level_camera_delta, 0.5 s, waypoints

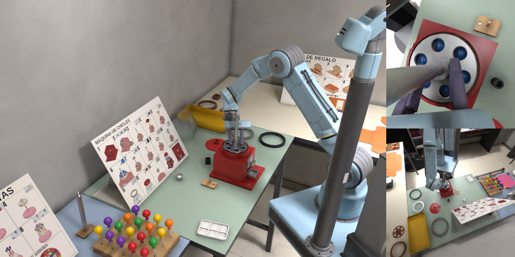R 158 768 1210, 0 76 -66, -100 -1 -1, 34. Base. Camera 918, 0 50 86, 100 0 0

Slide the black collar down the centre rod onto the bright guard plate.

R494467532500490500500 B500500500
